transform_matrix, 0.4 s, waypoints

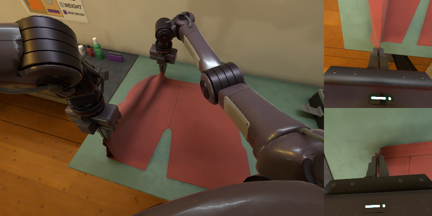R 707 -240 78, 17 -5 -98, -59 -80 -7, 5. L 390 51 166, 0 0 -100, -57 -82 0, 2. Base. Head -20 52. Camera 129 -22 570, 57 -21 -79, -34 -94 0
right matrix: 0.785 -0.594 0.173 0.707 -0.596 -0.801 -0.046 -0.240 0.166 -0.067 -0.984 0.078; gripper: 0.005
left matrix: 0.824 -0.566 0.000 0.390 -0.566 -0.824 -0.005 0.051 0.003 0.004 -1.000 0.166; gripper: 0.002
base: 0.000 0.000 0.000
head: -0.350 0.908

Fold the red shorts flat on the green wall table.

right matrix: 0.785 -0.595 0.173 0.706 -0.597 -0.801 -0.044 -0.242 0.165 -0.069 -0.984 0.077; gripper: 0.002
left matrix: 0.824 -0.566 0.000 0.390 -0.566 -0.824 -0.002 0.050 0.001 0.001 -1.000 0.166; gripper: 0.000
base: -0.050 -0.089 0.057
